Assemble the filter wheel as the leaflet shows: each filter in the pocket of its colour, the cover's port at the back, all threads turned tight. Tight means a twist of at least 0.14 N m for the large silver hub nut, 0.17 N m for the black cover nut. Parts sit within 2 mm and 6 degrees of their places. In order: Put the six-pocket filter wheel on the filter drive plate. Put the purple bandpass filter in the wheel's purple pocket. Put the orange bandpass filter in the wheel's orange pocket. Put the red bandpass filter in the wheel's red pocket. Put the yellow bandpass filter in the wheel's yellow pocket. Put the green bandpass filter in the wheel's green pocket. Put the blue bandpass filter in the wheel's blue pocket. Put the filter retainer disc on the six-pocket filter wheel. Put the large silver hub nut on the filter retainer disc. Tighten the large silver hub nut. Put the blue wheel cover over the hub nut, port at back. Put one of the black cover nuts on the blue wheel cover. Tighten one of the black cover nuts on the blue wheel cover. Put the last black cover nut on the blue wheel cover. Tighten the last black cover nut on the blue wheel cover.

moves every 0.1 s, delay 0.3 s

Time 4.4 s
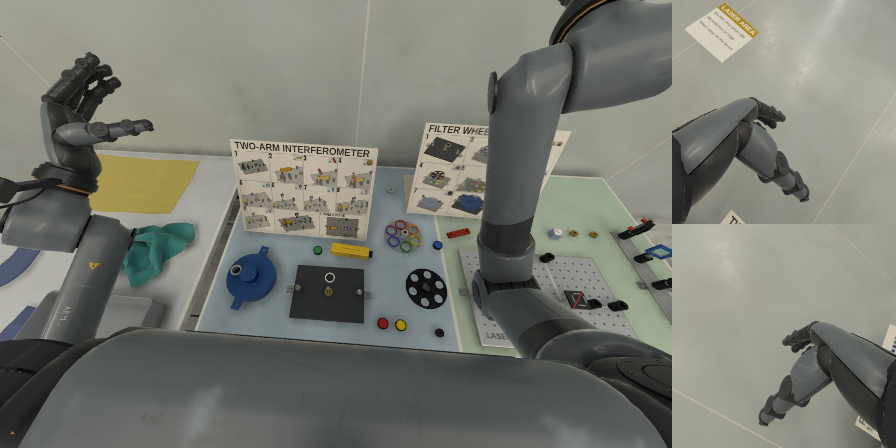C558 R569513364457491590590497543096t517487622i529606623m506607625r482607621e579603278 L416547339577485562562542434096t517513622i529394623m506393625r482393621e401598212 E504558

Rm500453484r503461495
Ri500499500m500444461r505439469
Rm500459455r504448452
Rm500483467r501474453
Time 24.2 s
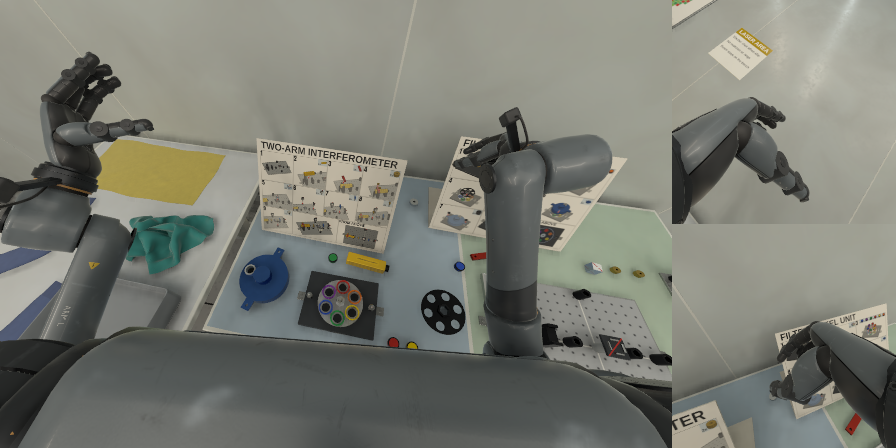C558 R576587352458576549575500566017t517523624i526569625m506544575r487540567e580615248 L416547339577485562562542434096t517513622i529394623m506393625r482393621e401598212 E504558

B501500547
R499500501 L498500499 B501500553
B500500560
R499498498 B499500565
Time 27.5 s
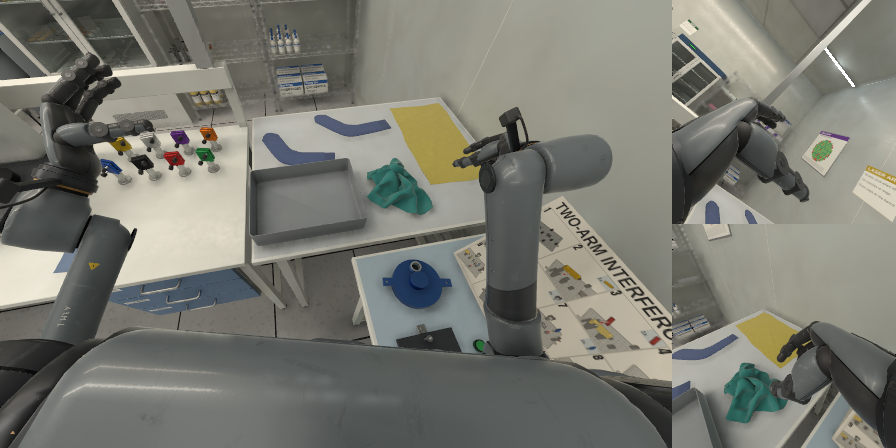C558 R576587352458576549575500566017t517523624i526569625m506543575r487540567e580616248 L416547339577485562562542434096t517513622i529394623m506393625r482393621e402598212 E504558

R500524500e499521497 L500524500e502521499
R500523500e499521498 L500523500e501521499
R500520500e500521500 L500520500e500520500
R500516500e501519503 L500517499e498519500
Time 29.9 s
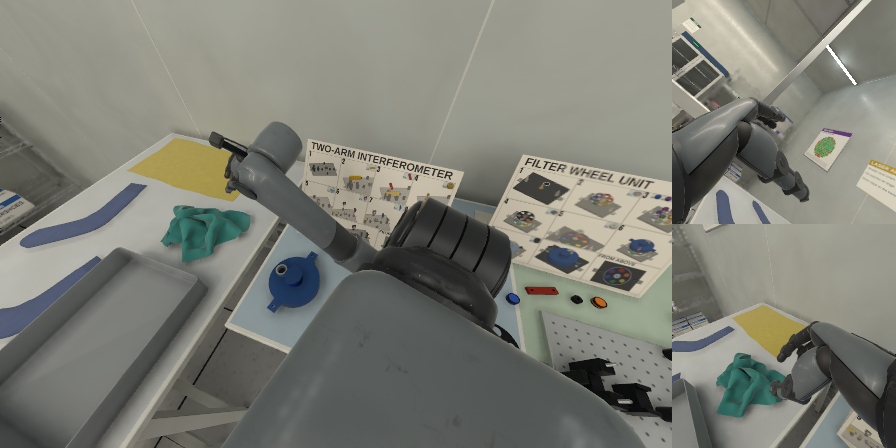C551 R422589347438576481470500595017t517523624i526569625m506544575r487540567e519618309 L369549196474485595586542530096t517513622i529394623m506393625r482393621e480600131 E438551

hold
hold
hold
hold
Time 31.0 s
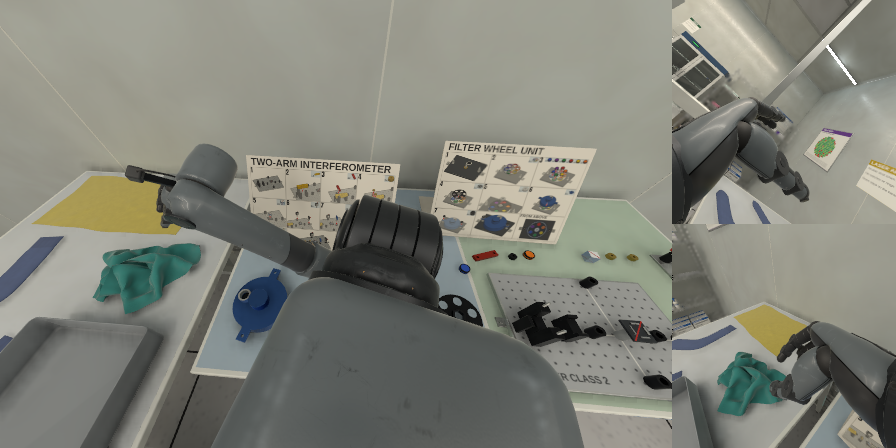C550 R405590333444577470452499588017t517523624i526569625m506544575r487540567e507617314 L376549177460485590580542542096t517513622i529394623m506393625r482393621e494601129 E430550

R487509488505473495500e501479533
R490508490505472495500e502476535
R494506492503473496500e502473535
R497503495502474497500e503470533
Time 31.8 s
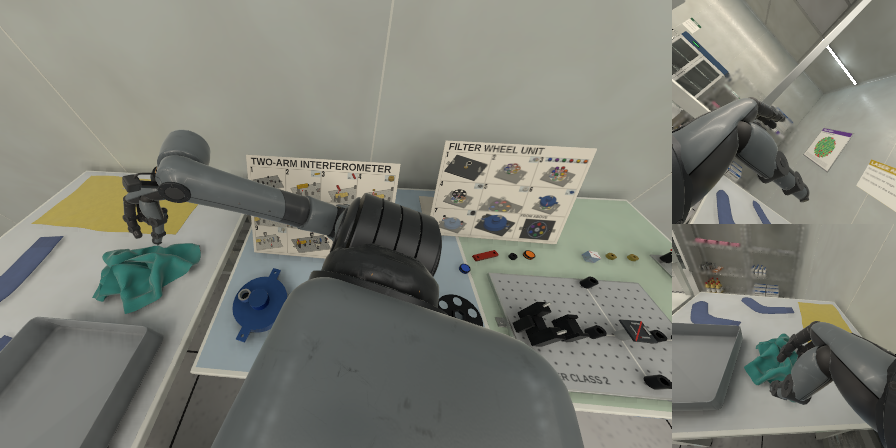C550 R397596324484588455406500533017t517523624i526569625m506543575r487540567e508597341 L376549177460485590580542542096t517513622i529394623m506393625r482393621e495600129 E430550

R503493504499491501500e504481512
R502494503499494501500e502488507
Re502493504
R500499500
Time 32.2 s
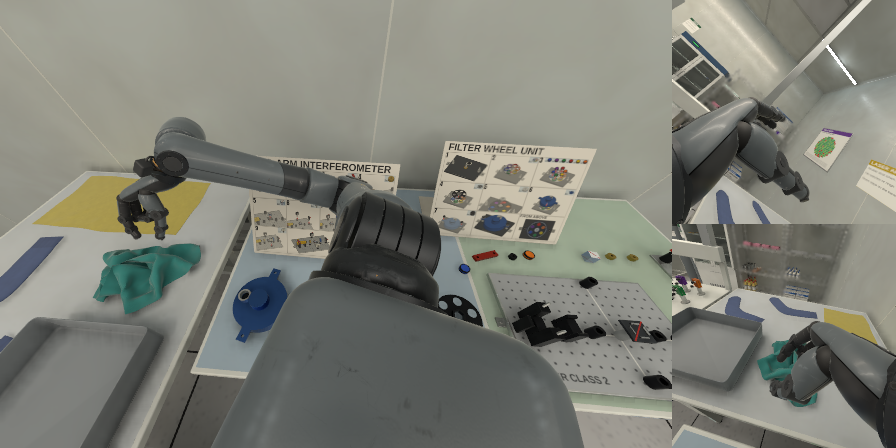C550 R399594325495587451401501512017t517523624i526569625m506543575r487540567e510586348 L376549177460485590580542542096t517513622i529394623m506393625r482393621e494600129 E430550

hold
hold
hold
R500501500500499500500
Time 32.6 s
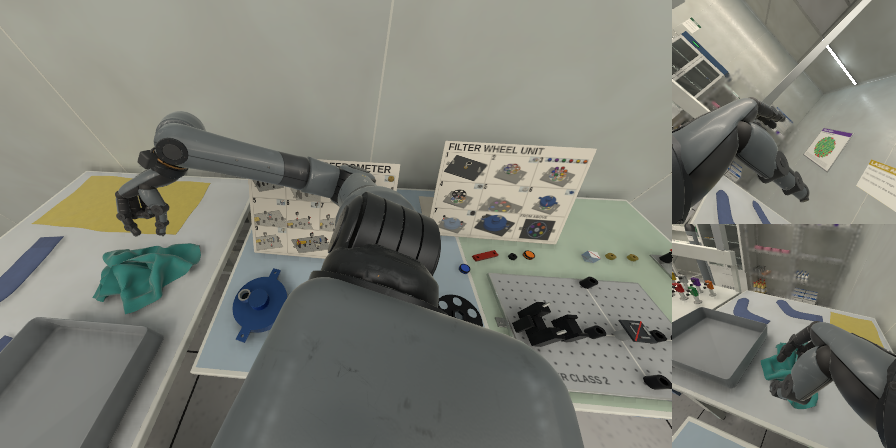C550 R399592326496587450400500508017t517523624i526569625m506543575r487540567e510584349 L376549177460485590580542542096t517513622i529394623m506393625r482393621e494600129 E430550

R499503501501498499500e498494503
R497506503503497497500e496485507
R496509507504495495500e494476511
R497511515505495493500e493468513
R500511526507496492500e495462513
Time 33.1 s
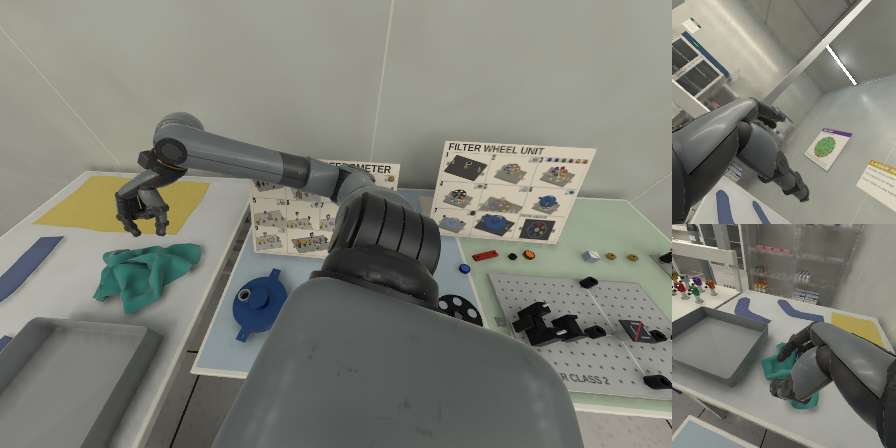C550 R399594326498587451400501506017t517523624i526569625m506543575r487540567e509582351 L376549177460485590580542542096t517513622i529394623m506393625r482393621e494600129 E430550

R505508539508498492500e499453513
R510503553507502493500e504449511
R517495567507506494500e510449507
R524486579507510496500e514448503 Le500498500
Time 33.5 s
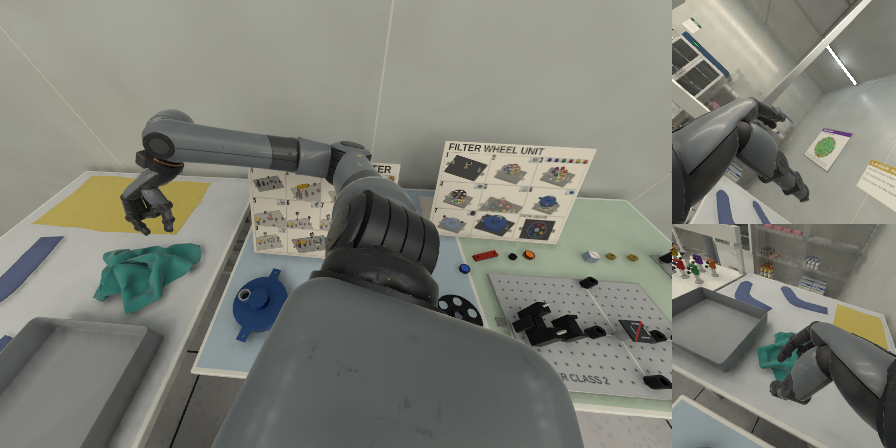C550 R399599335511591460401512500017t517523624i526569625m506543575r487540567e507565356 L376549177460485590580542542096t517513622i529394623m506393625r482393621e495601129 E430550

R533477587507513498500e519449499
R543469589506516501500e525455495
R551463586506518503500e528461492
R555462578505518505500e528468490
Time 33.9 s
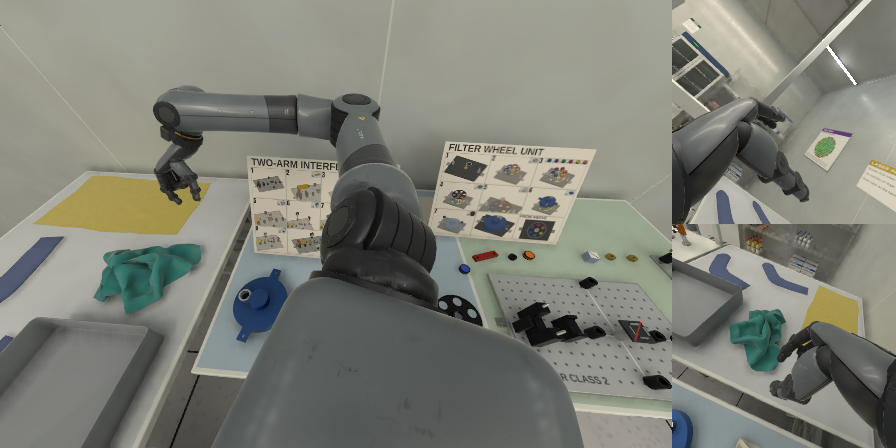C550 R408595366515593467403520512017t517523624i526569625m506543575r487540567e512543358 L376550177460485590580542542096t517513622i529394623m506393625r482393621e495601129 E430550

R556464567504517507500e528475489
R554469556504515507500e525481490 L500500500
R545476541503512505500
R532484527502508504500 L500500499
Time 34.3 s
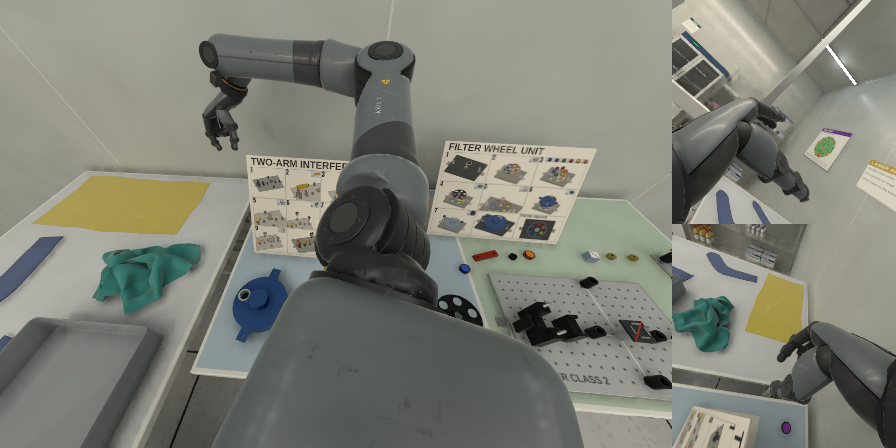C550 R429579403501596472409512539017t517523624i526569625m506543575r487540567e525528354 L376549177460485590580542542096t517513622i529394623m506393625r482393621e494600129 E430550

R517491514501505502500
R505497505
hold
hold
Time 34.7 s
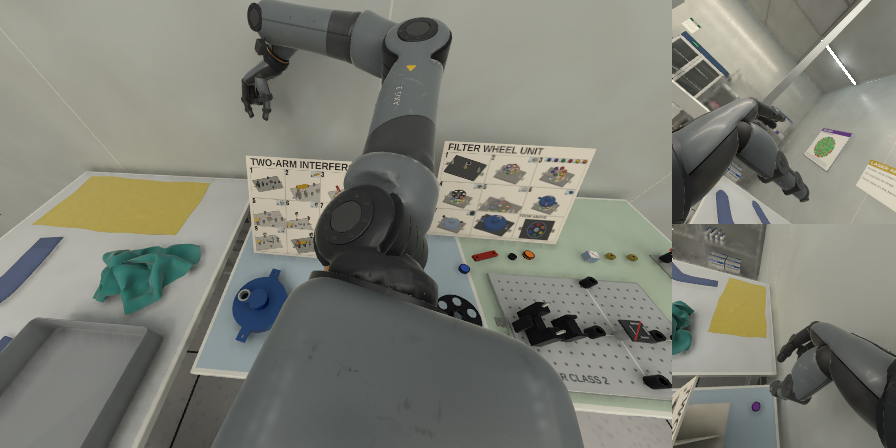C550 R447570419489597477415503553017t517523624i526569625m506543575r487540567e531524351 L376549177460485590580542542096t517513622i529394623m506393625r482393621e494600129 E430550

R500500500
R502500499t500497500i501504500
R504500496497503502500t500494500i501507500 L500500500
R508500493494507503500
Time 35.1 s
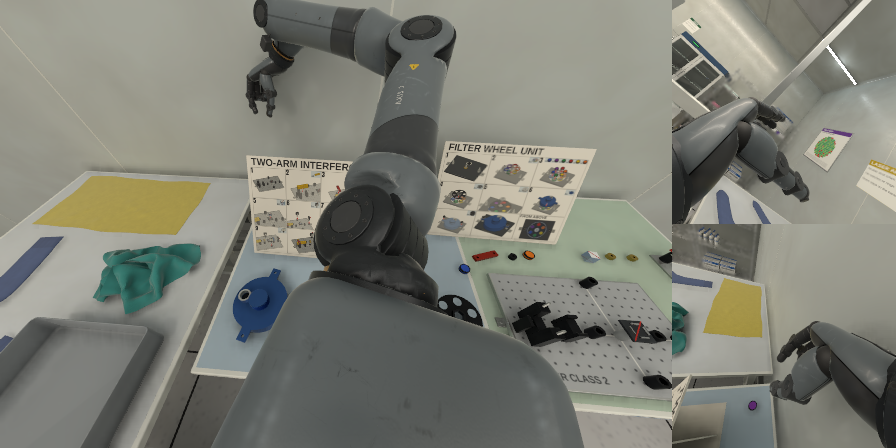C550 R447570420489597477416503554017t517523624i526569625m506543575r487540567e531524351 L376549177460485590580542542096t517513622i529394623m506393625r482393621e495600129 E430550

R511500491492511504500 L500500500
R512505489490512505500i500501500e518495490
R510522490491510504500
R506539494494507503500
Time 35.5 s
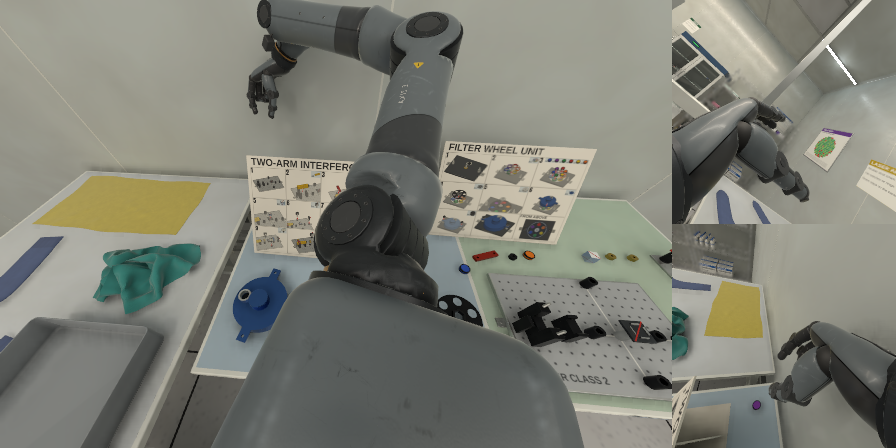C550 R450570417484595472420504560026t517518624i526576625m506543575r487540567e535522349 L376549177460485590580542542096t517513622i529394623m506393625r482393621e495600129 E430550

R502551499
R499553502
R496554503500500500500
R496553504
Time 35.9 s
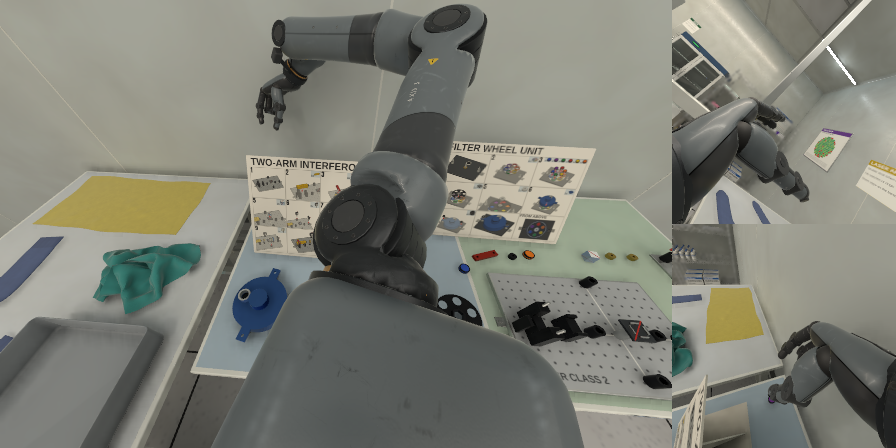C550 R453582414475590465428507569027t517517624i526576625m506543575r487540567e538522348 L376549177460485590580542542096t517513622i529394623m506393625r482393621e494600129 E430550

R496553505
R496552506
R496551506
R498548506500501500500
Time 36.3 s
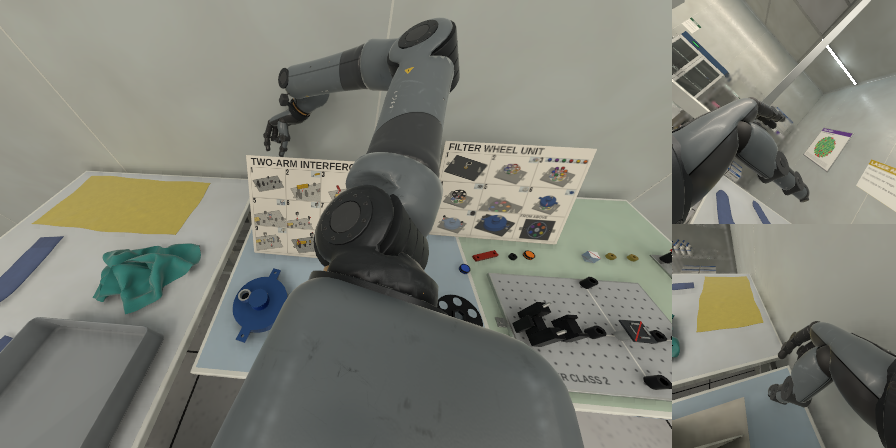C550 R451605415475590464428507569027t517517624i526576625m506544575r487540567e530528353 L376549177460485590580542542096t517513622i529394623m506393625r482393621e495600129 E430550

R500538504
R503530503
R505526503
R505525503e495520503
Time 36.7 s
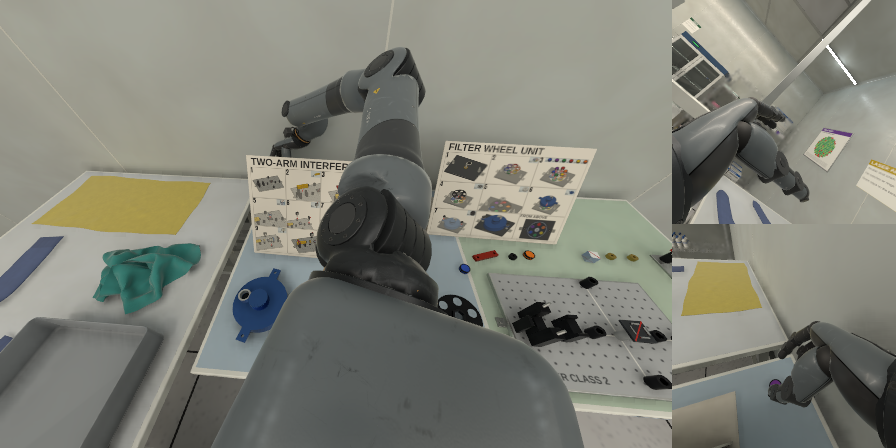C550 R450627418475590464428508569027t517517624i526576625m506544575r487540567e522538357 L376549177460485591580542542096t517513622i529394623m506393625r482393621e495600128 E430550

R505523503e498519501
R505519502e500516501
R502510501
hold
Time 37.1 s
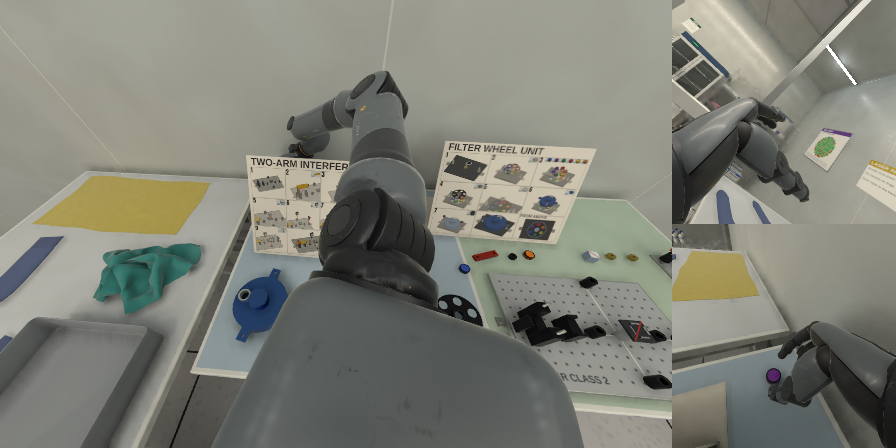C550 R452638419475590464428507569027t517517624i526576625m506544575r487540567e519547358 L376549177460485590580542542096t517513622i529394623m506393625r482393621e495600129 E430550

hold
hold
R491506499
R483512497e492513500
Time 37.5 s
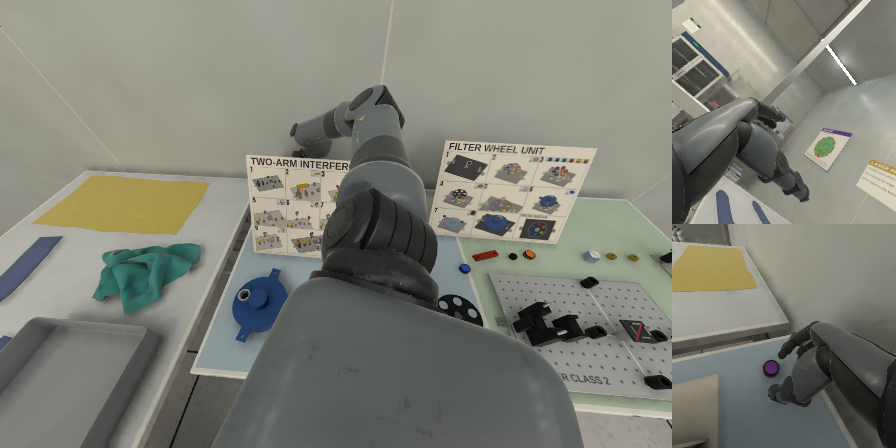C550 R452642420474590464428507569027t517517624i526576625m506544575r487540567e519549358 L376549177460485590580542542096t517513622i529394623m506393625r482393621e494600129 E430550

R486515498e496516499
R494514499e498514499
R499508500e498509500
R501502500 L501500500
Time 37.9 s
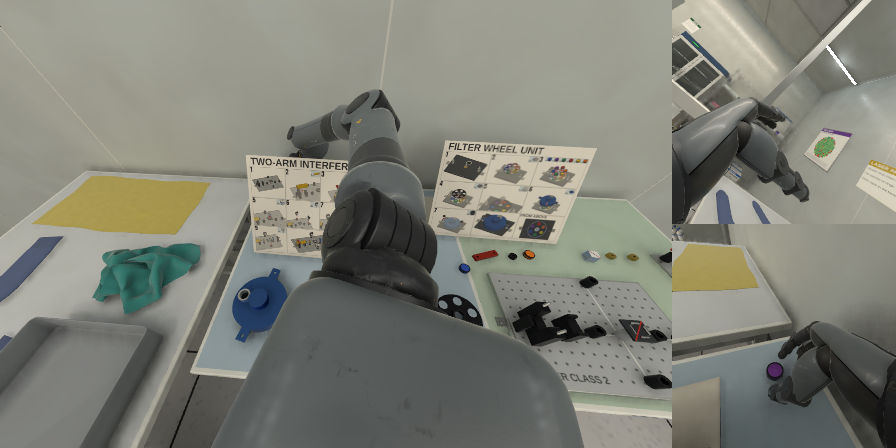C550 R448645419475590464428507569027t517517624i526576625m506544575r487540567e517553358 L376549177460485590580542542096t517513622i529394623m506393625r482393621e495600129 E430550

hold
hold
hold
hold
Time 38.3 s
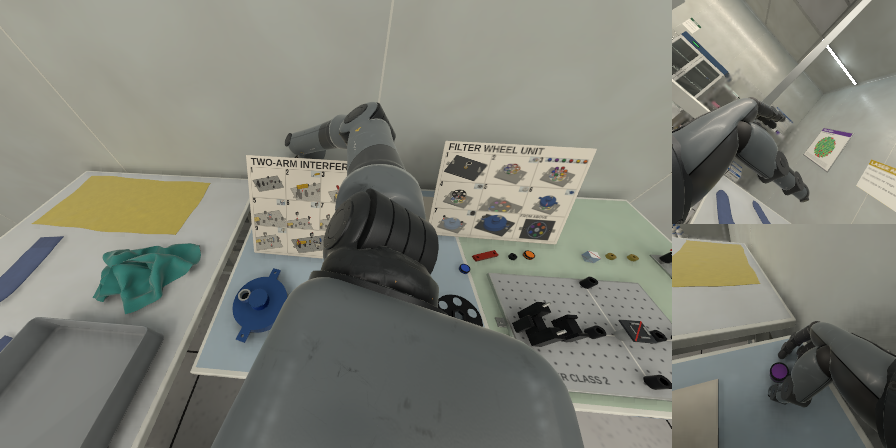C550 R447648419474590464428507569027t517517624i526576625m506543575r487540567e516556358 L376549177460485590580542542096t517513622i529394623m506393625r482393621e494600129 E430550

R499501500
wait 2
Rt500503500i500498500
R498500499t500505500i500495500 L500500500
Rt500505500
R499500500t500505500i500495500
Rt500504500i500495500
Rt500504500i500495500
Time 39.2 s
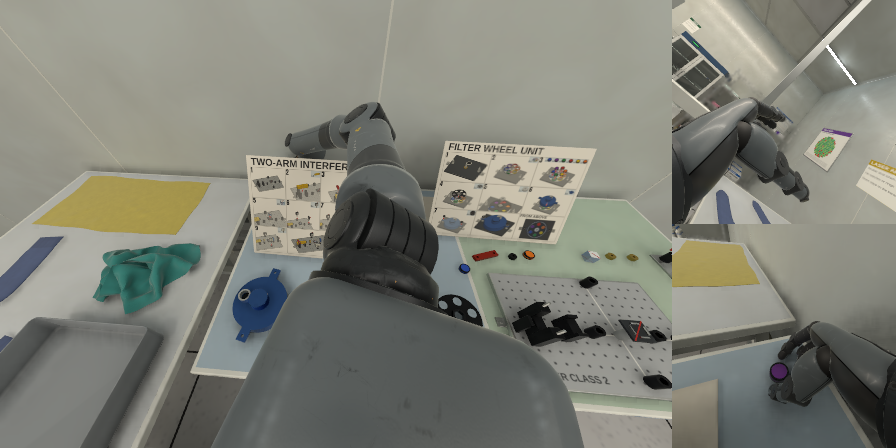C550 R447648419474590464428507569022t517520624i526573625m506543575r487540567e516556358 L376549177460485590580542542096t517513622i529394623m506393625r482393621e495600129 E430550

Rt500504500i500495500
Rt500505500i500495500
Rt500503499i500498499
Rt500507498i499494498m500500498r500500498
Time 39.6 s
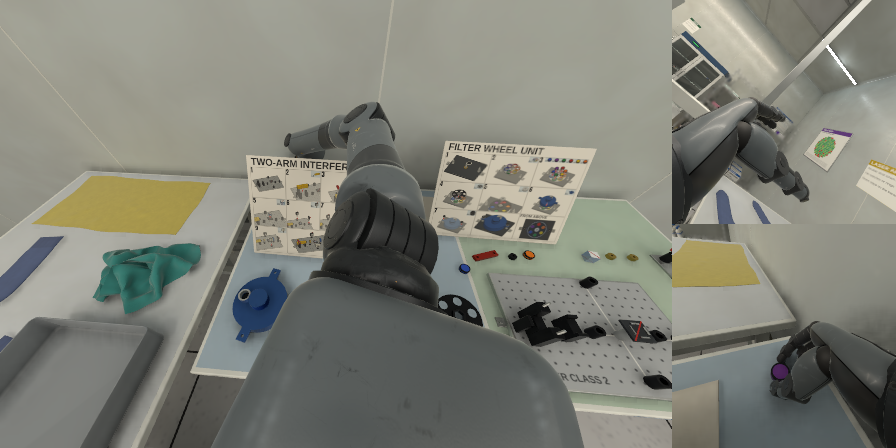C550 R447648419475590464428507569015t517524624i525567625m506543575r487540567e516556358 L376549177460485590580542542096t517513622i529394623m506393625r482393621e495600129 E430550

R501501501t500511497i499490497m500500497r500500497
Rt500508498i499493498
Ri500492498m500500497r500500497
R500499500t501508499i499491498m500500497r500500497
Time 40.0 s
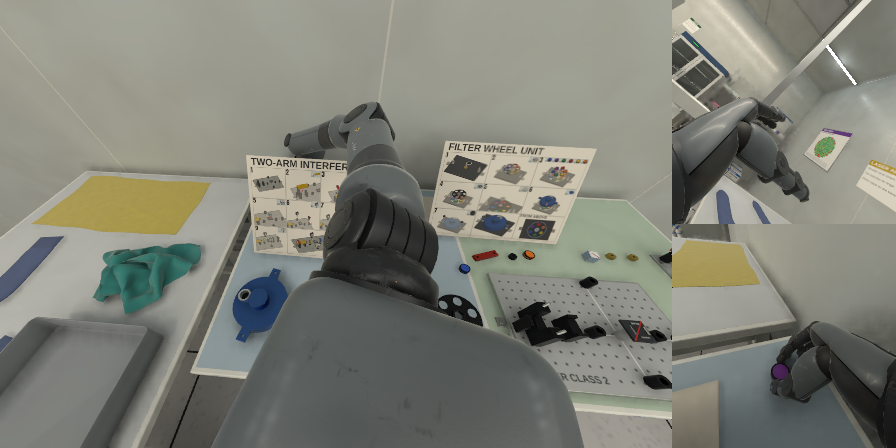C550 R447648419475590464428507569013t517525623i525566625m506544574r487540566e516556358 L376549177460485590580542542096t517513622i529394623m506393625r482393621e495600129 E430550

R500496500m500500497
R500486500t502508499m500500497r500500497
R500475499
R501462498m500500497r500500497
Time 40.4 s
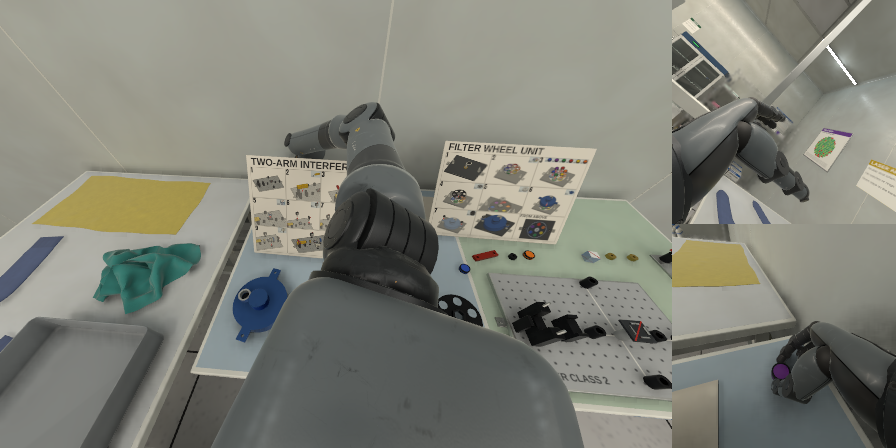C550 R447648419475590464428507569013t516525623i525566625m506544570r487540562e516555358 L376549177460485590580542542096t517513622i529394623m506393625r482393621e495600129 E430550

R503453497 L500500499
R505449496t502509498m500500497r500501498
R506449494t503510498i499490497m500501498
R506449494t503511497i499489496m500501498r500501499
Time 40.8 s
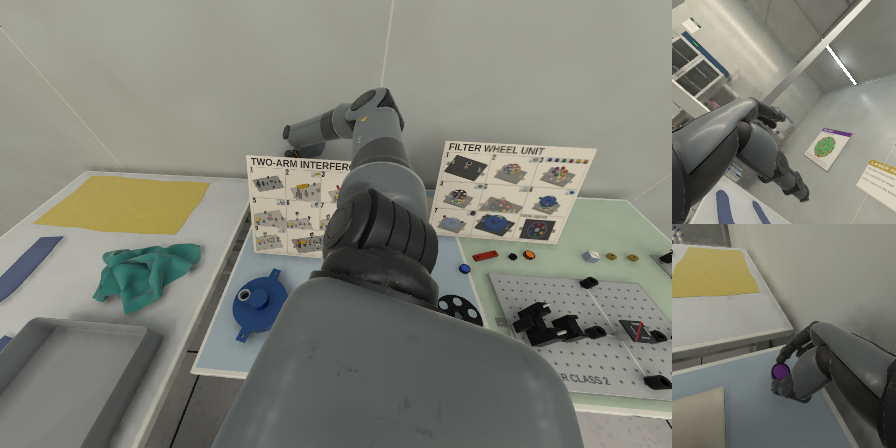C550 R447635419474590465429507570013t516525624i525566625m506544566r487540559e522544357 L376549177460485590580542542096t517513622i529394623m506393625r482393621e495600129 E430550

R506449494r500501499
R505449494i499489497r500501499
R504449494
R504449496
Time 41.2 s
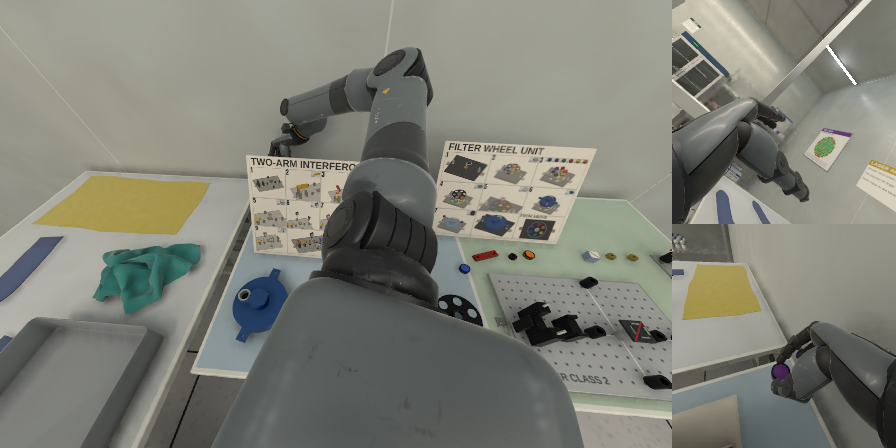C550 R450613416474590465429507570013t517525623i525565625m506545564r487541557e530530353 L376549177460485590580542542096t517513622i529394623m506393625r482393621e494600129 E430550

R503449497
R502449498
R501451499
R501461500
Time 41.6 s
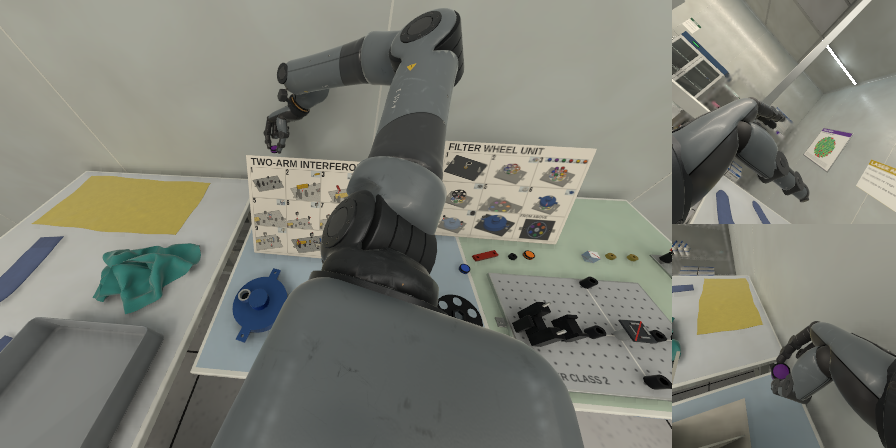C550 R452591414474590465429507570013t517526623i525565625m506545563r487542556e536520348 L376549177460485590580542542096t517513622i529394623m506393625r482393621e495600129 E430550

R500473500500499500500
R501487500
R501496500
hold
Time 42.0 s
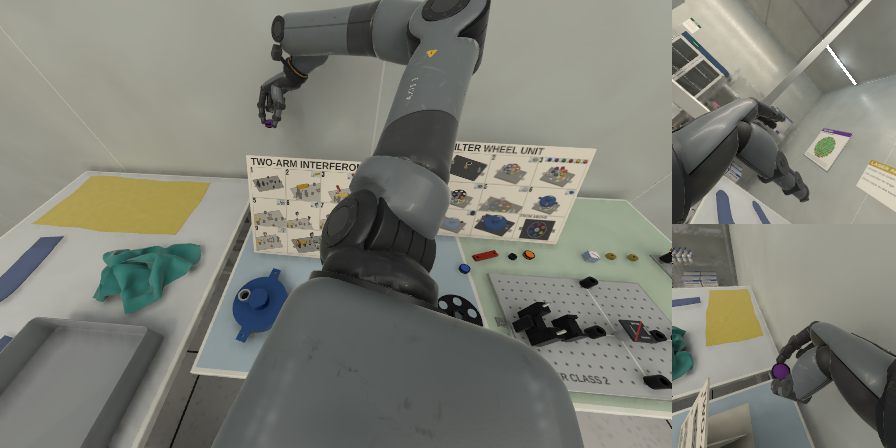C550 R452572414474590465429507570013t517526623i525565625m506545563r487542556e538517345 L376549177460485590580542542096t517513622i529394623m506393625r482393621e494600129 E430550

hold
R483502487499495499500
R468504473497489497500
R462504467497487497500
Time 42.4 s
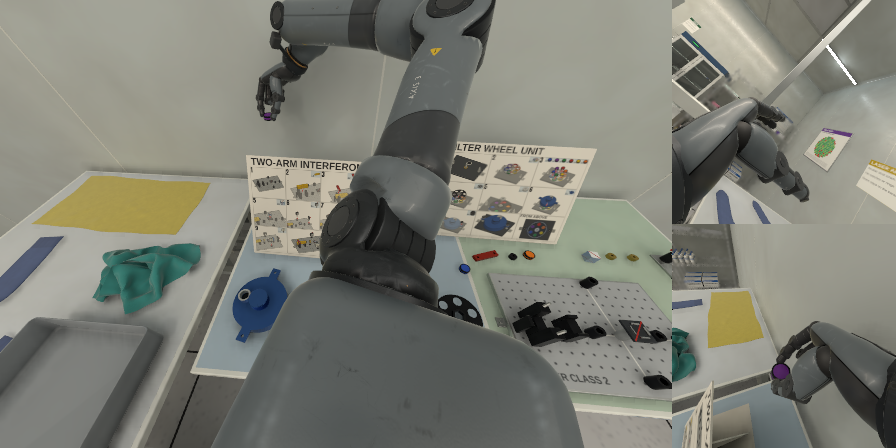C550 R453570413474590465428507569013t517526623i525565625m506545563r487542556e538516345 L376549177460485590580542542096t517513622i529394623m506393625r482393621e495600129 E430550

R463503466498488497500
R466501465498488497500 L500500499
R469499463498487498500
R472496463499488498500 L501500500
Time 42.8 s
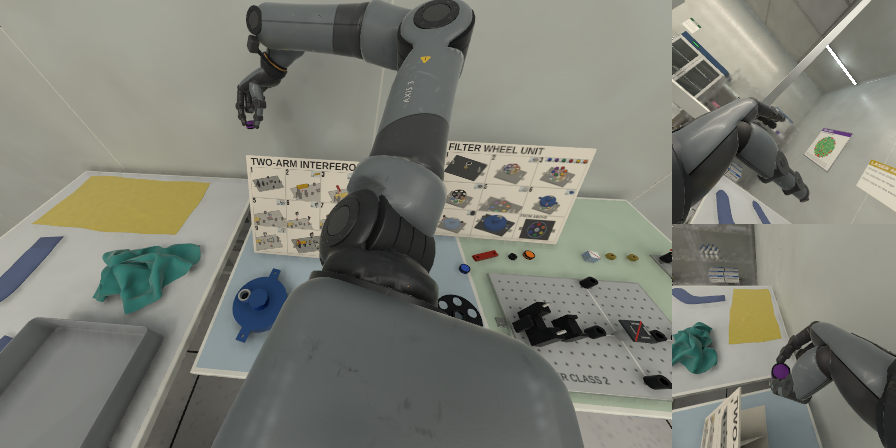C550 R438571400485589458418513556013t517526623i525565625m506545563r487542556e533521349 L376549177460485590580542542096t517513622i529394623m506393625r482393621e495600129 E430550

R473494462500488498500
R473491460500488499500
R475487460501489501500
R481479463502491502500
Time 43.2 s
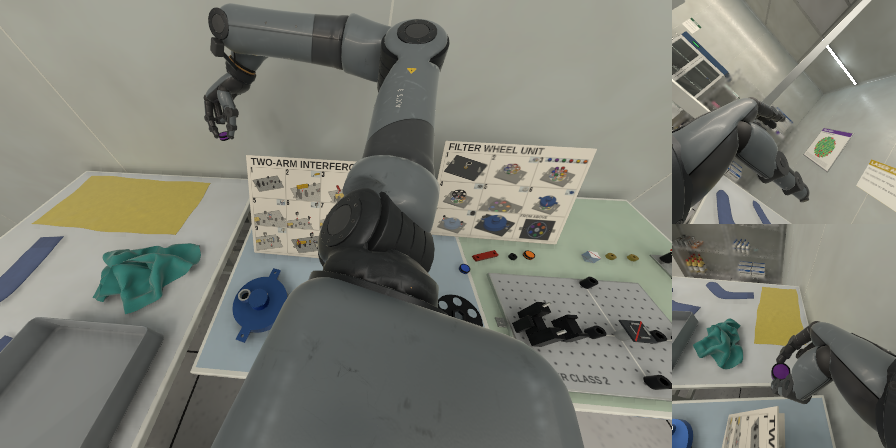C550 R426570384497589455409517539013t517526623i525565625m506545563r487542556e527527353 L376549177460485590580542542096t517513622i529394623m506393625r482393621e495600129 E430550

R490471468502494504500
R504465482502500507500
R517462497502507509500
R526468510501512509500
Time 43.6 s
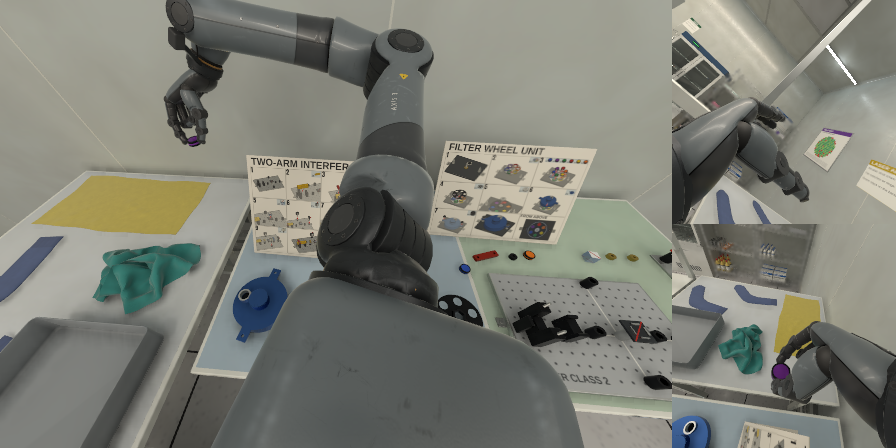C550 R418561368500590457405513527013t517526623i525565625m506545563r487542556e525527354 L376549177460485590580542542096t517513622i529394623m506393625r482393621e495600129 E430550

R528477517500513507500 L501499500
R519488513499508504500
L499500500
hold
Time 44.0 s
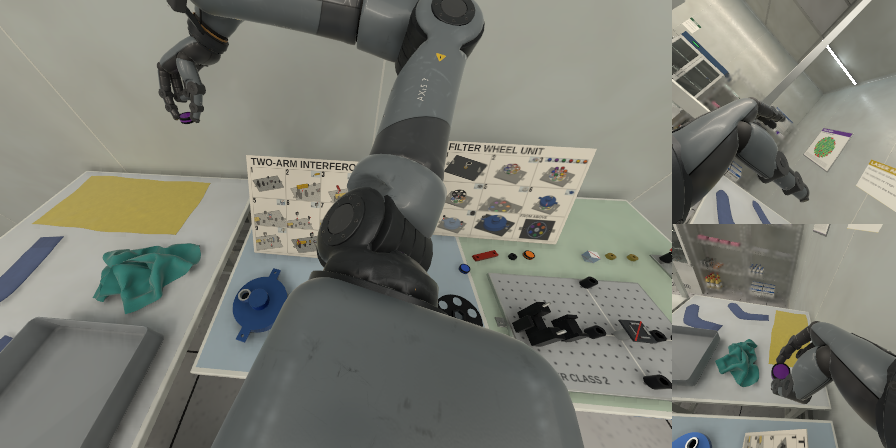C550 R426548371483590461409501541013t517526623i525565625m506545563r487542556e538515344 L376549177460484590580542542096t517513622i529394623m506393625r482393621e494600129 E430550

R497501500
R499500500
R501499500
R501495500t504511498i499488496r500501500e501497501 L501495500e500496501
